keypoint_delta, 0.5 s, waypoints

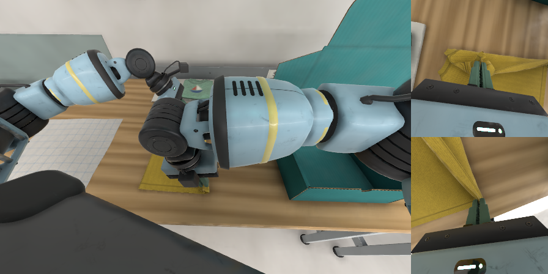R -6 361 150, 25 97 -2, 97 -25 -7, 4. L -51 332 382, 58 81 -5, -8 -1 -100, 3. Base. Head 20 50. Camera 402, 0 77 64, 100 0 0

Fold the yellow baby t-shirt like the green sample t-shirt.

R488507501513497499504498500 L466535501516489506515489497 B500500500
